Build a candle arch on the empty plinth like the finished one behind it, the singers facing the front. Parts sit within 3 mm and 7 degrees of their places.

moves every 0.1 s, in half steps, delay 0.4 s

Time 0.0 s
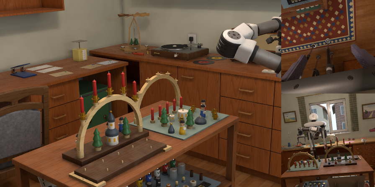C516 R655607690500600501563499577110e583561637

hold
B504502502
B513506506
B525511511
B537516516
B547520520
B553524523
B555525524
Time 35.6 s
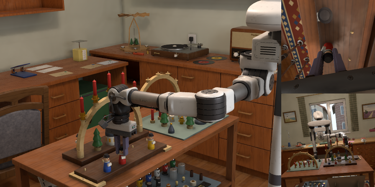C516 R477658598500600500413500549023e550594546

R500500500500464500500
R500500500500472500516
hold
hold
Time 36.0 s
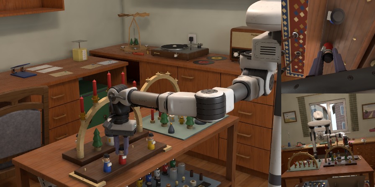C516 R477658598500600500402500522023e550593546

hold
hold
hold
hold
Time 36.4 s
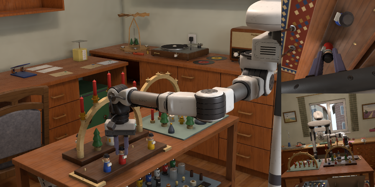C516 R477658598500600500400500509023e550593546

hold
R500484500
R500468500500500500516
R503456501
R508450508
R524452529500504500500e502486499
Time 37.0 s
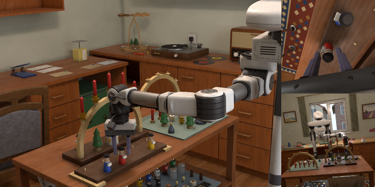C516 R477656598500600500400500510039e550593546

R541462554500508500500e502488499
R555474574500510500500
R560478585500512500500
R560482590500512500500
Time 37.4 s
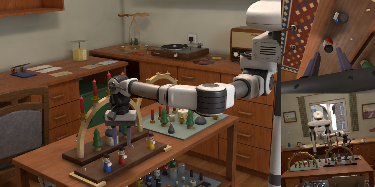C516 R480646601500600500401500511054e550588546

R558486592500512500500
R556490596500512500500
R553492599499512498500
R550494598499512498500
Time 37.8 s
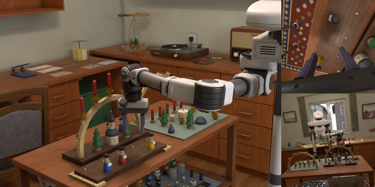C516 R492641619499600500402499519055e548585549

R547494600502512499500
R544496603502512499500e448502565
R539498603500512500500
R537500604500512500500
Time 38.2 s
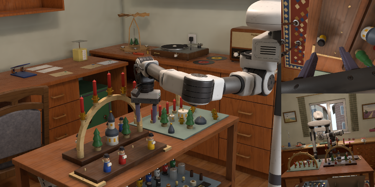C516 R503639640500600499404500528055e539582558

R534500605500512500500
R530502607502512499500
R526504609502512499500
R524508608500512500500
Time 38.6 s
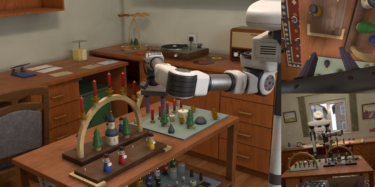C516 R512638663500600499407500537055e527581575

R521512607501512502500
R516516596503512501500
R511520578502510499500
R505522550
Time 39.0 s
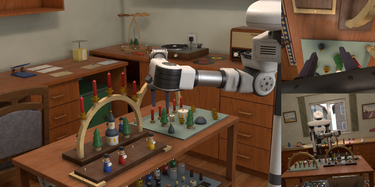C516 R518639686500600499411501545055e518581597

R502520525
R501510508
hold
R500500500
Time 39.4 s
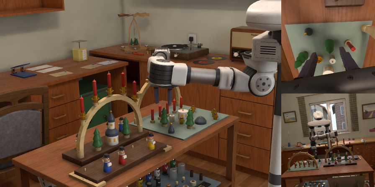C516 R521644703500600499414501551055e516583614

hold
R500502500500502500500
R502516499
R504536498
R502562499
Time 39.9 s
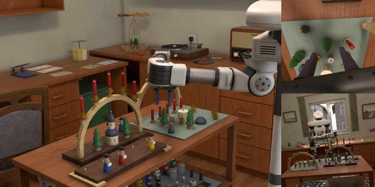C516 R521645704500600500414500551055e516583615

R500578500
R500572500e498540501
R500554500e498534501
R500536500
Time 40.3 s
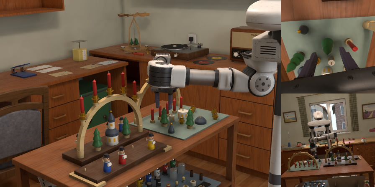C516 R521650704500600500414500552055e516585615

R500524500
R500514500
hold
hold
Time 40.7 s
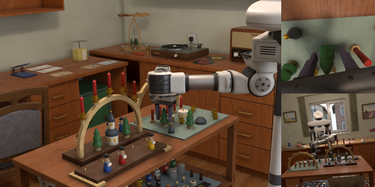C516 R522665704500600500414500552055e515594616

R500498500500500500460
R500500500500500500460
R500500500500500500460
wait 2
R500500500500500500460
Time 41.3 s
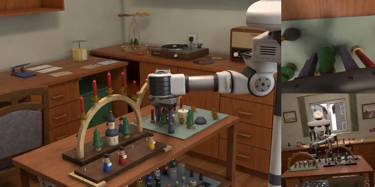C516 R522667704500600500414500552055e515595616

hold
hold
hold
hold
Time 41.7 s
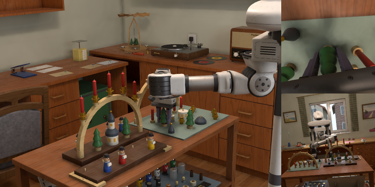C516 R522667704500600500414500552040e515595616

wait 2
R499486498
R499470494
R499452472
R496440447
R493442424
R491452410
R486462404
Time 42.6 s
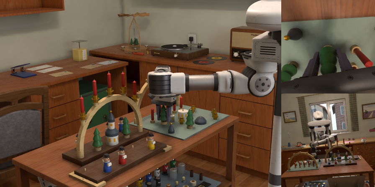C516 R521661702500600500414500552040e515592613

R482468401
R477472399
R471476399e541492405
R465480402e543498415
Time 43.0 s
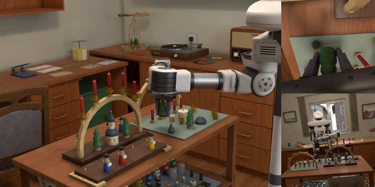C516 R519650683500600501414500552040e519585594

R461484403
R456486406
R450488408
R447492410
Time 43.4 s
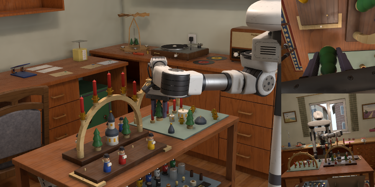C516 R513645661500600500414500552040e528583573

R441494412
R437496417
R431500419
R426504423500500500500
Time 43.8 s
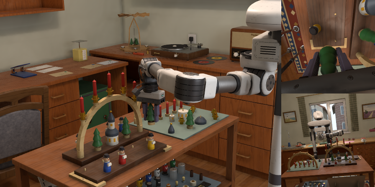C516 R503642641500600500414500552040e538583558

R424506429
R421510435
R418514438
R417522441
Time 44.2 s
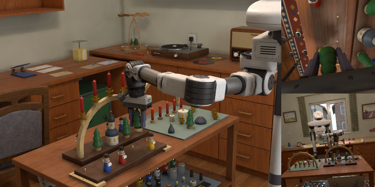C516 R488642623500600500414500552040e543584553

R417530447501500502500
R429538459
R448542473
R469538485
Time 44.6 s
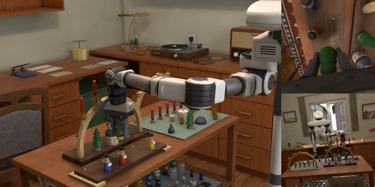C516 R470645608501600500414501552040e541586554

R487526495
R498514501
hold
hold
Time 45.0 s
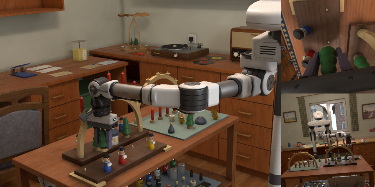C516 R459653601500600500414500552040e537591559

hold
R497512499499500503500
R497524497500500504500
R499530498
R501528497501500502500
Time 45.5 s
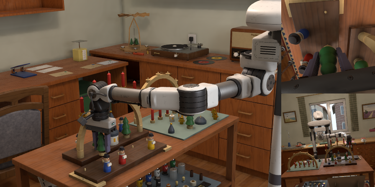C516 R458655601500600500414500552040e537592559

R500524500
R500518500
R500510500
hold
